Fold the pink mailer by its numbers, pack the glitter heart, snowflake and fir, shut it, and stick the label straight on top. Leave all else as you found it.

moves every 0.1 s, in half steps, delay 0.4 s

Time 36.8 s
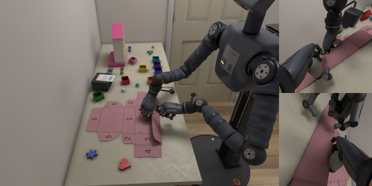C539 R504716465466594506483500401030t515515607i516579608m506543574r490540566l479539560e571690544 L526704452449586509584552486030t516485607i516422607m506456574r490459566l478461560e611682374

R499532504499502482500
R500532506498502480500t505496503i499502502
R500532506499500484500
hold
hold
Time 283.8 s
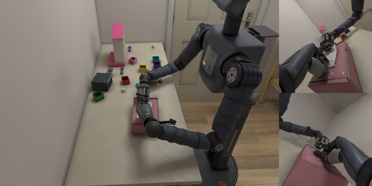C539 R504693468496553416497415447000t515541624i521553625m505552624r488550621l473551609e567690568 L503696446486581557520558421000t521456580i518453624m506456574r490460567l478462560e585697401

Rt500503499i500499499m500499499 L500512500
Rt500499500i500501500m500501500r500501500l500501500
Rt500498500i500503500m500502500r500503500l500503500 Li500502499
Rt500497500i500504500m500503500r500504500l500504500
Rt500495500i500505500m500504500r500505500l500505500
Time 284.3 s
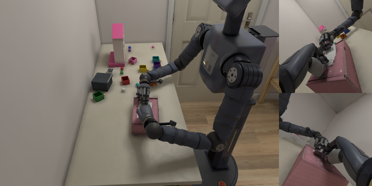C539 R505693468496553416498415447000t515541624i521552624m504552624r488550621l473551609e567690568 L504697446486581557519559422000t521456580i517451625m506456574r490460567l478462560e585697401

Rt500492500i500506501m500507501r500509501l500510500 Li500501500
Rt500492500i500505501r500508501
Rt500493500m500504501l500507500
Ri500502500r500502500 Li500503499
Rt500495501i500501500
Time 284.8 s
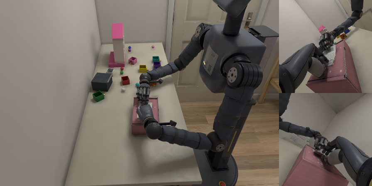C539 R505693468496553416497415447006t515536624i521557624m504557624r488555621l473556609e567690568 L504697446486581558519559422000t521456580i517452625m506456574r490460567l478462560e586697401

Li500504498
Rt500495501 Li500505498
hold
Li500502499
Ri500497500m500496500r500496500l500495500 Li500503499
Rt500497501i500496500m500495500r500495500 Li500502499
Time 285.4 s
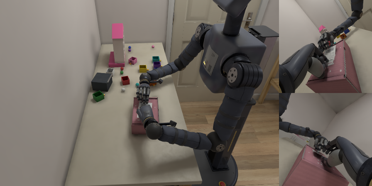C539 R505693468496553415497415447015t515532624i521562625m504562625r488562621l473565609e567690568 L504697446486580558519559422000t521456580i517450625m506456574r490460567l478462560e586697401

Ri500496500m500495500r500495500l500494500
Ri500495500m500495500r500495500l500494500 Li500503499
Rt500497501i500495500m500495500r500495500l500494500 Li501509497
Ri500495500m500495500r500495500l500495500
Ri500495500r500496500
Rt500503499i500499499m500500499r500496500l500497500 L498512501i501509497
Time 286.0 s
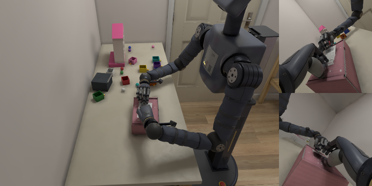C539 R505693468496553416497415447010t515532624i521558625m504557625r488558622l472560609e567690568 L504697446486580558519559422000t521456580i517449625m506456574r490460567l478462560e586697401

Rt500507498i499498498m500500499 Li501506498
Rt501510497i499498498m500499499 Li501508497
hold
Ri500496499m500497499r500498500l500498500
Li501506498
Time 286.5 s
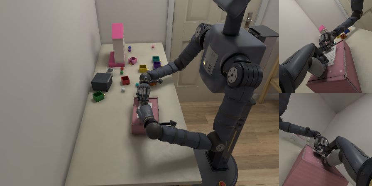C539 R505693468496553416497415447003t515533624i521551625m504551625r487551622l472553610e567690568 L504697446486580558519559422000t521456580i517451625m506456574r490460567l478462560e585697401

R496500499500498500500
R494500500500496500500t500507499m500497499
R494500500500494500500
R492502500500494500500t500507498i500496498r500498499
R491502498500494500500i500495498m500496498
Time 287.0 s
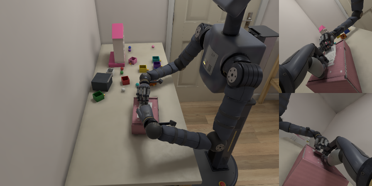C539 R505693468496553416497415447000t515538623i521551624m504551625r487548622l472550610e567690568 L504697446486580558519559422000t521456580i517453624m506456574r490460567l478462560e585697402

R491502498
R492502500500498500500t498507498
R494502500i499495499
hold
Rt498508497
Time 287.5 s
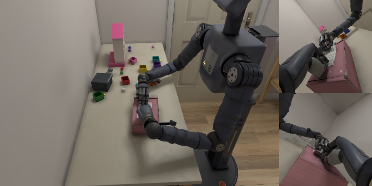C539 R504693468500553415501415447000t517538623i521550624m504551625r487547622l472549610e564689567 L504697446485580558519559422000t521456580i517452624m506456574r490460567l478462560e585697402

hold
R498502499501504498500e500496508
R500500500501506498500t498506498m500497499
R500502500500506500500t499502500i500499500m500499500r500499500
Rt501499500i500501500m500501500r500501500l500501500
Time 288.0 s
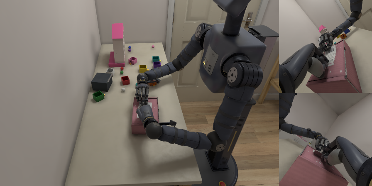C539 R504693468501553415502415447000t517538624i521550625m504550625r487547622l472549610e563689566 L504697446485580558519559422000t521456580i517452625m506456574r490460567l478462560e585697402

Rt501498500i500503500m500502500r500502500l500503500
R498500499t501497500i500504500m500504500r500504500l500504500
Rt500496500i500505500m500505500r500505500l500505500
Rt499492500i500509500m500510500r500512500l500514500
Rt498492500i500508500r500511500l500512500
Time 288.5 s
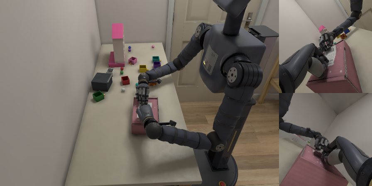C539 R504693468498553415499415447000t516537624i521550625m504550625r487548622l472550610e564689568 L504697446485580558519559422000t521456580i517452625m506456574r490460567l478462560e585697402

Rt498492501l500507500
Rt497492501i500503501
R499502504502500499500t497492501
R501494510510504499500t497492501
R504486520518508499500
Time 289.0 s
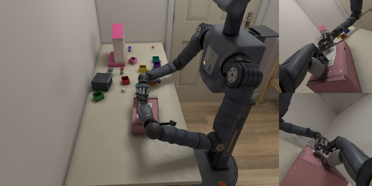C539 R504693468498553415499415447013t517532623i520559625m504560625r487560622l472563610e564689568 L504697446486580558519559422000t521456580i517452625m506456574r490460567l478462560e585697402

R503484530523506499500t498493501 Li501508497
R500486535523502499500
R500490534519500501500t501503500 Li502510496
R500494529516500499500t502508500 Li502510496
R500498529512500498500t502508500 Li502511496
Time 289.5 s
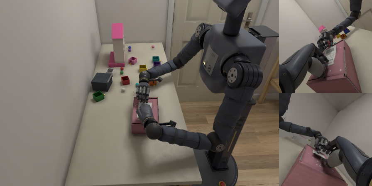C539 R504692469497558419497419442021t514526624i521562626m504562625r487562622l472564610e564687572 L504697446486580558519560422000t521456580i517449625m506456574r490460567l478462560e585697402

R500502529508500500500
R500508527506498500500 Li501511496
R498512521 Li502512495
R499522511 Li502512495
R499528502498500499500e510506497 Li502511496
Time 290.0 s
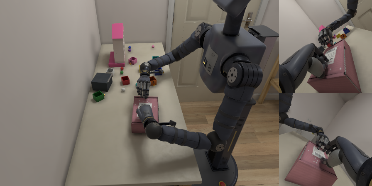C539 R505690479496571430496430429018t515529625i521562626m504562625r487562622l472564610e562678583 L504697446486580558519559422000t521456580i517449626m506456574r490460567l478462560e585697402

R499520498
Li502512495
Rt499493501
Rt499492502
Rt499490502 L499512498
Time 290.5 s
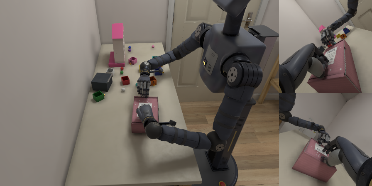C539 R505693484497572431497431428012t515535624i521562626m504562625r487562622l472564610e564677585 L504697447486580558519559422000t521456580i517451625m506456574r490460567l478462560e585697402

Rt499489502 L500506508
Rt500488502 L501504518i502513495
Rt500488503 L502506527i502511495
Rt499487503 L501508531
Rt499486503 L502508533i501506497
L502510535
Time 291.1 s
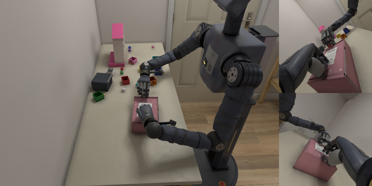C539 R505694484497572431496431428011t515536623i521562626m504562625r487562622l472564610e564677585 L504697447485581557519559422000t521456580i517453624m506456574r490460567l478462560e585697402

Rt499486503 L500508535i500501500
Rt499485503 L500510535i499496502
Rt499484502 L500508534i499495502
L499504532i499498501
Rt499483502 L499504532i499498501
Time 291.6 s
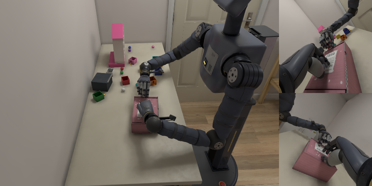C539 R505694483497572431496431428012t515535624i521562626m504562625r487562622l472564610e564677585 L504696454485581557519559422000t521457581i519464619m506456574r490460567l478462560e585698405

L499504532i499497501
Rt499482503 L499504532i499497501
L501504531i499499500
Rt499481503 L499506519
Li499499500
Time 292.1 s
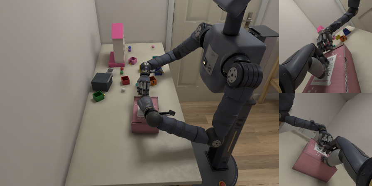C539 R505693483497572431496431428013t515534623i521562626m504562625r487562622l472564610e564677585 L504696463486581557519559421000t521457581i518457623m506456574r490460567l478462560e585699409

Rt499481502 L498504501
Li499497501
Rt499481502 L498506501
L498510501i498496501
Rt499480503 L498514499i498496501
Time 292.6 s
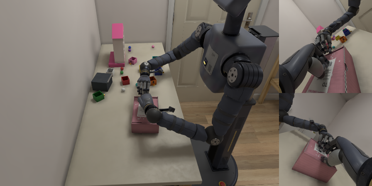C539 R505693483497572431496431428014t515533624i521562626m504562625r487562622l472564610e564677585 L505696468486581557519559421000t521457581i518456623m506456574r490460567l478462560e585699412

L497514489i498495501
Rt500480502 L495512476i498495502
Rt500480502 L495512468i498494502
L493510464i499498500
Rt500479502 L493508464i499500500
L494508466i499504499
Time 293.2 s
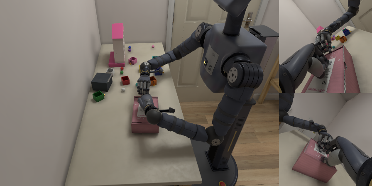C539 R506693483497572431496430428015t515532625i521562626m504562625r487562622l472564610e564677585 L505697467486581557519559422000t521456580i517452625m506456574r490460567l478462560e586699412

Rt499478502 L496508466i500507498
L495506464
L495508464i501510497
L495510464i501512497
L495510464i502513496
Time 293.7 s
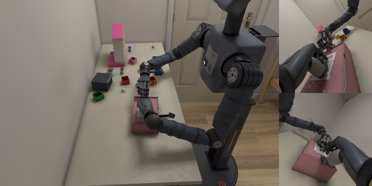C539 R505693483497572431496430428015t515532624i521562626m504562625r487562622l472564610e564677585 L504698459486581557519559422000t521456580i515440627m506456574r490460567l478462560e586698407

Rt499478502 L495510464i502514496
L495510464i502515496
Rt499477502 L494510466i502516495
L495510476
Li503517495
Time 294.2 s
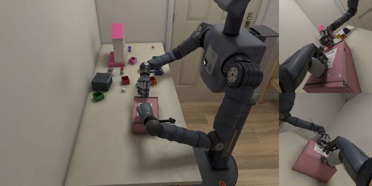C539 R505693483497572430496430428015t515532624i521562626m504562625r487562622l472564610e564677585 L503698451486580558519560422000t521456580i515442627m506456574r490460567l478462560e586697403

Li503517494
Li503518494
Rt500476502 Li503519493
R498514501 Li503519493
R498500501 L498502492i504520493
R498484501t500475502i500501500m500501501r501501500l501501500 L497486490i504520492
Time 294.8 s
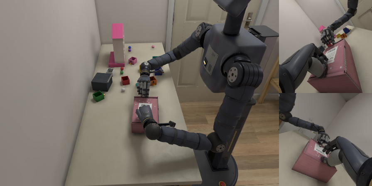C539 R505693483497572430496430428015t515532624i521562626m504562625r487562622l472564610e564677585 L503697446486580558519560422000t521456580i516444627m506456574r490460567l478462560e585697400

R499462504t500478501 L500462479i503520491
R502444514t499480499i500504500m500505500r500505500l500505500 L505442463i502512494
R509440529t499496499 L509438441i500500501
R513444542t500512499i500505500m500505500r500505500l500505500 L512448423i499494503
R514450548t500515499i500505500m500505500r500505500l500505500 L513456412i499493503
R515450550500500500500t501507499i500507500m500507500r500507500l500507500 L513458412i499495502e495478456
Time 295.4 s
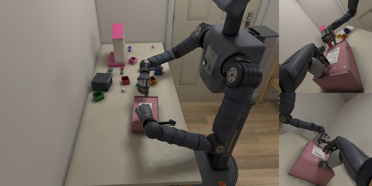C539 R505687484497572431496431428037t515511626i521563626m504563626r488563622l473565610e563675587 L503692443486581557520559422000t521457580i519464619m506456574r490460567l478462560e584696398

R515450550 L513456412i499495502e492478459
R514454546t500499500e520456538 L513460419i499498501
R509472529 L508476450
R503490510 L503492482
Li500499500
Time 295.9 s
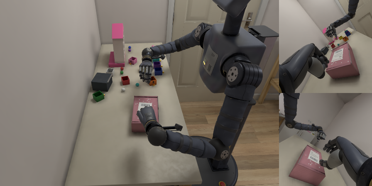C539 R509672496496572431496431428038t515520624i521572626m504573625r487573622l472575610e567666596 L506678421486581557520559421000t521456580i518454624m506456574r490460567l478462560e582691386

hold
hold
Li500501500
Li500502499
Li500501500
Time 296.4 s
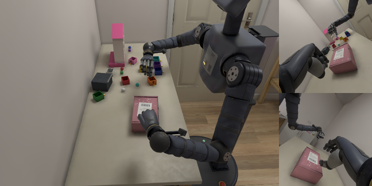C539 R511667501497572431496431428040t515519625i521574626m504574625r487575622l472577610e570660602 L507674412486581557520559421000t521456580i517453624m506456574r490460567l478462560e581687380

Li500499500
hold
hold
hold
Li500498501
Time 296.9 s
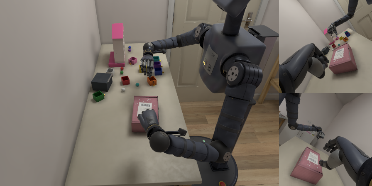C539 R511667501497572431496431428040t515519625i521574626m504574625r487575622l472577610e569660601 L507674413486581557520559421000t521456580i517453624m506456574r490460567l478462560e581687380

hold
hold
hold
hold
hold
hold
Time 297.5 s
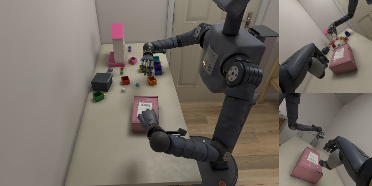C539 R511667501497572431496431428040t515519625i521574626m504574625r487575622l472577610e569660601 L507674413486581557520559421000t521456580i518453624m506456574r490460567l478462560e581687380

hold
hold
hold
hold
hold
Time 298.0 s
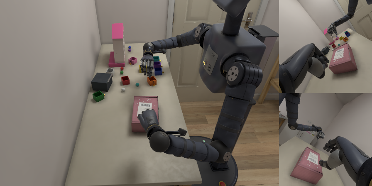C539 R511667501497572431496431428040t515519625i521574626m504574625r487575622l472577610e569660601 L507674413486581557520559421000t521456580i518453624m506456574r490460567l478462560e581687380

done
